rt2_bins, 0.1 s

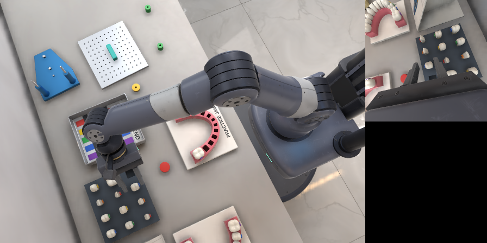R 608 -2 946, -1 61 -80, 100 0 -1, 40. Base. Camera 512 128 1868, -11 -25 -96, -91 41 0

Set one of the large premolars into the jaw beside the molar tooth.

0 128 128 127 128 128 128 163 128 128 128
